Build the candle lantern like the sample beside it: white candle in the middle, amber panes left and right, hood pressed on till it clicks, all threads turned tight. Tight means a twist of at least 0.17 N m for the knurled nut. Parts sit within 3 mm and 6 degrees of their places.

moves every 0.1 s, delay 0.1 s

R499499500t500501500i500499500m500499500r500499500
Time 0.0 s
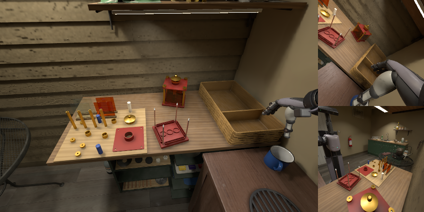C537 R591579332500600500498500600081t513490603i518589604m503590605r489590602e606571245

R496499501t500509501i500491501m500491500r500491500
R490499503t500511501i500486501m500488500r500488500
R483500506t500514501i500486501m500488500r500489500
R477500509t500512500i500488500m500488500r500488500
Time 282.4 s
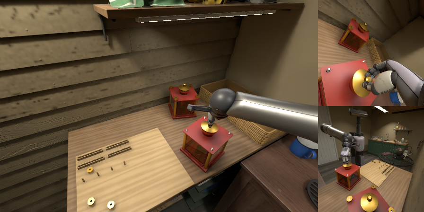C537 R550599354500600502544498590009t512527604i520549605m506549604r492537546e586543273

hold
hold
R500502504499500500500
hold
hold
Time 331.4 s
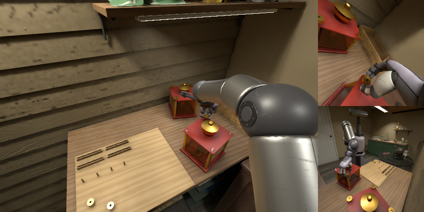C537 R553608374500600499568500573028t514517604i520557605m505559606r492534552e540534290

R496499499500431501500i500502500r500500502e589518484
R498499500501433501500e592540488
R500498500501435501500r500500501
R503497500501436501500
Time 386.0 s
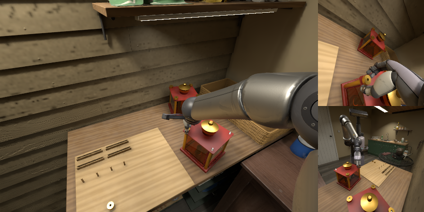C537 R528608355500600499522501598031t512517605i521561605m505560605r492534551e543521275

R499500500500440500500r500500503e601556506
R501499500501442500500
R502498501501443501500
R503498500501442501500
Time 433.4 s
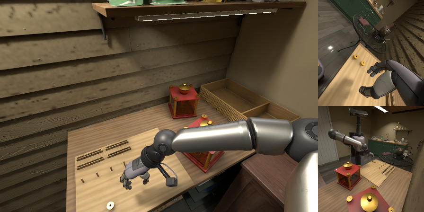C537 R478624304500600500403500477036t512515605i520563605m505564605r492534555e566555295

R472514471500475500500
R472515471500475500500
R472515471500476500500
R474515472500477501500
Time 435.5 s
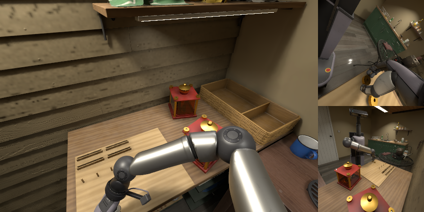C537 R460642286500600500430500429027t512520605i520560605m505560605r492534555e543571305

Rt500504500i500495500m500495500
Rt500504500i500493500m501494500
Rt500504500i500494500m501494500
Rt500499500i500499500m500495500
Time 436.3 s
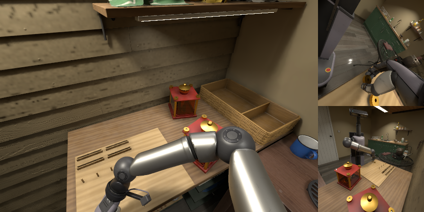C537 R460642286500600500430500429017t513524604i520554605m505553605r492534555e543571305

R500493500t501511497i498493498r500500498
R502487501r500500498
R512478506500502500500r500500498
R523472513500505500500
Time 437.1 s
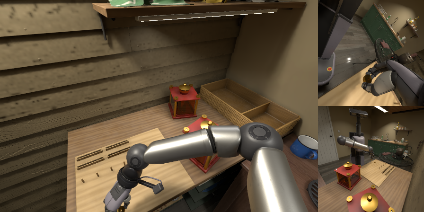C537 R473630293500600500424500435016t513525604i520554605m505553605r492534550e561564300

R553474531500511499500t501514496i499491498m500494498e552496474
R553474532500511499500t501515495i499490497r500501498
R553474531500511499500t501516495m500493498
R553474532500511499500r500501499
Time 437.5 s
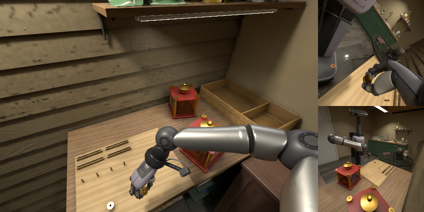C537 R491622304500600500416500446016t512525604i520554606m505553605r492535548e577562290

R553474531500511499500
R553474532500511500500
R552474531500511500500
R552475531500511499500
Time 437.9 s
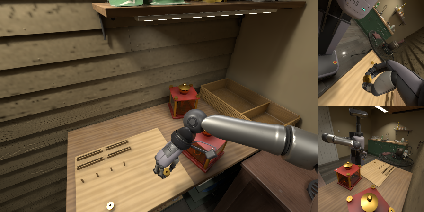C537 R507614313500600500410500456016t512525604i520554605m505553605r492536547e586562283

R552474531500511499500e516502482
R552474532500511499500
R553474532500511500500
R553474532500511499500
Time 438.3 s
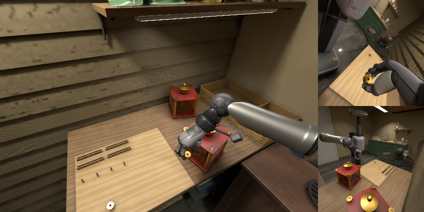C537 R527604325500600500405500469016t512525604i520554605m505553605r492536547e592562275

R552475531500511499500
R552475531500512499500
R553477532500512500500
R554481532500512500500
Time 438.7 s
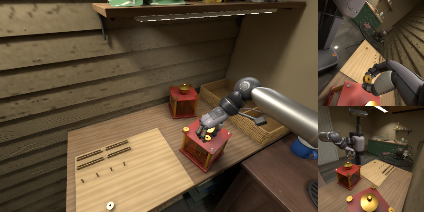C537 R543597335500600500402500480016t512525604i520554605m505553605r492536547e593561274

R554492532500511499500
R551504531500511499500
R542521526500509499500
R530532519500506499500
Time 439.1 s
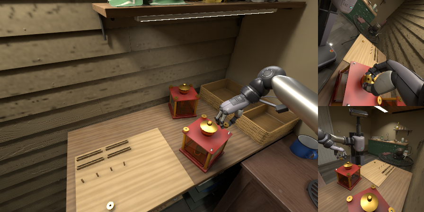C537 R564594347499600500400499495016t512525604i520554605m505553605r492536547e589561279

R517532510e498516506
R507523504501502499500
R501513500t503516495m500493497
R499506499
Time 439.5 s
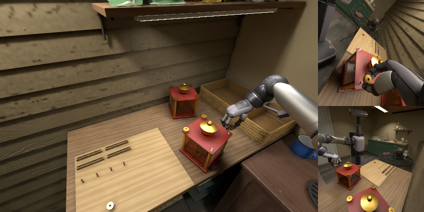C537 R570603350500600500400500499016t512525604i520554605m505553605r492536547e588564281

R498503499
R499502499
hold
hold
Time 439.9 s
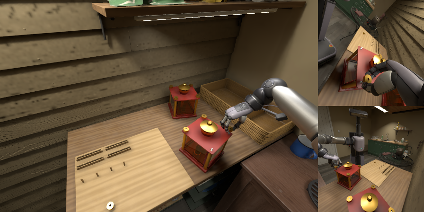C537 R570605351500600500400500500016t512525604i520554605m505553605r492536547e589565280

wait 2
R500499499
R501500499499500501500
R502501499
R500503499
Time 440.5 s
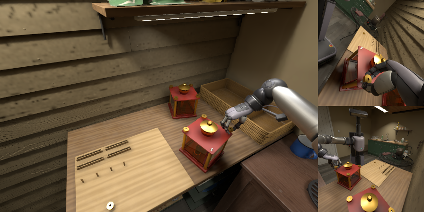C537 R571606350500600500400500500016t512525604i520554605m505553605r492536547e589566280

R499504499
R499504499
R499505499
R499505499
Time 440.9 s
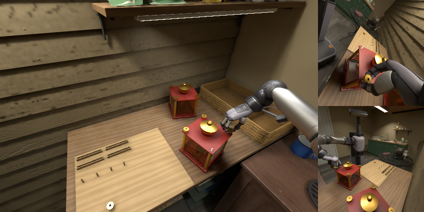C537 R571607350499600499400499500016t512525604i520554605m505553605r492536547e589566280

R499504499
hold
hold
R499499499501507499500
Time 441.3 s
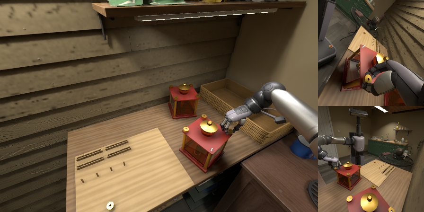C537 R571608350499600499400499500016t512525604i520553605m505553605r492536547e589567280

R499498499501514499500
R499498498501520499500t502514496i499492498m500495498
R499497498500521500500
R499497499500522500500t502513496
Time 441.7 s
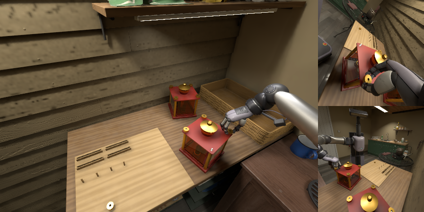C537 R571608350500600500402500519016t512525604i521553606m505553605r492536547e593566275

R499496499500524499500
R499497499501536499500
R499497498501550499500
R499497498501561500500e520504462
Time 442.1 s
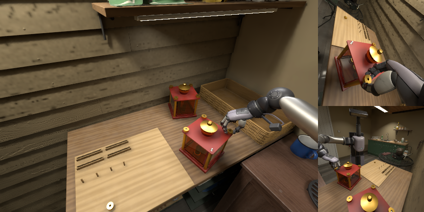C537 R571608350501600499416502554016t512525604i521554606m505553605r492536547e599566266

R498497498501565500500t503512497m500495498
R498497499501565500500
R498497499501564500500t504512497
R498497499501564500500
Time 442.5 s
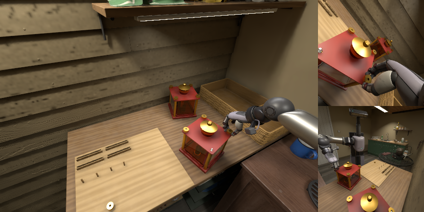C537 R571608350501600498475502597016t511525604i521554606m505554605r492536547e602566258

R498497499501565499500
R498497499501566499500e485481524
R498497500501567499500
R498497500501567499500
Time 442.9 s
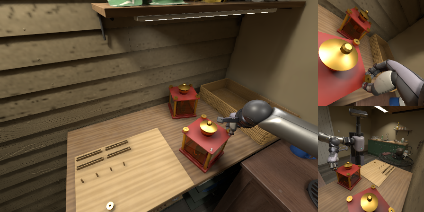C537 R570608350499600498539502592016t512525604i521554606m505554605r492536547e600562261

R498497500501567498500e466479543
R498497500500567498500
R498497500500565498500t503510497i498494498m500495498
R498497500500547498500t501504499i499498499m500498499
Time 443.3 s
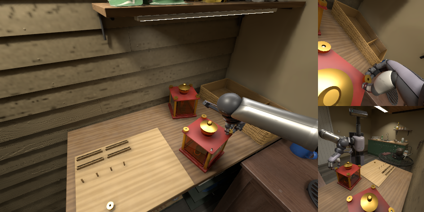C537 R571608350499600500595501530016t512525605i521553606m505554605r492536547e587554278

R499497500500524499500t500499500i500501500m500501500
R500497500499489499500t500498500i501502500m500502500e506501494
R500497500499460500500t501497500i501503500m500503500
R500498499499440500500t501497500i500504500m500504500e536512463
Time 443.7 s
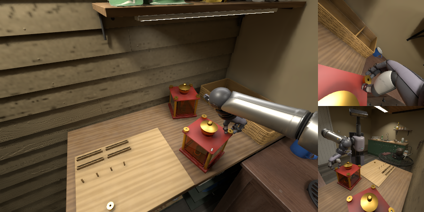C537 R571608350499600500596501527022t511522605i521556606m505556605r492536547e586553279

R499499498500432500500t501494500i499506500m500506500r500499503
R499499498500430500500t501496500m500504500r500498505
R498499499500429500500r500498506
R498499499500430500500
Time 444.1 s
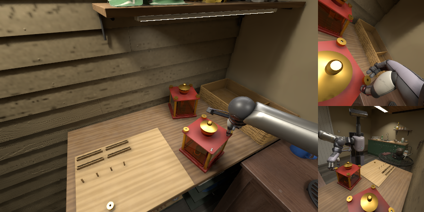C537 R571608350500600498548502588031t512517605i520561606m505561605r492534552e598560265

R499500499501431500500r500499503
R500499500501433500500r500500502e510519485
R500499500501434500500
R500499501501434500500r500500501
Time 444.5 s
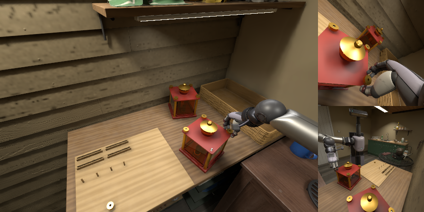C537 R571608350500600498481502598032t512517605i520562606m505561605r492534555e602565259

R499499501501434501500
R498499500501432501500
R497498500501430501500
R497498500501429501500
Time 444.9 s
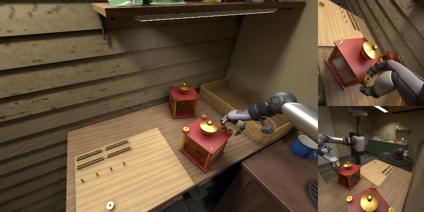C537 R571608350502600499413502549032t512517605i520562606m505561605r492534555e597565268

R497498500500429501500e457502559
R498498500500441502500t500506500i500494500m500495500
R498499499500464501500
Ri500494500m500494500
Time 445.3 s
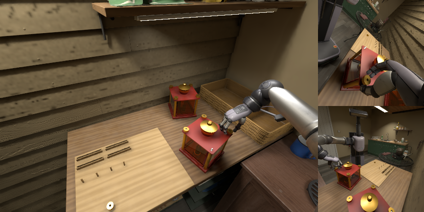C538 R571608350500600500402500482024t512521605i520557606m505558606r492534555e585566284

Rt500505500i500493500m500494500
R500499498500512500500t500499500i500494500m500494500
R499499499500535499500m500494500
R500499499500555499500t501505499i499497499m500499499
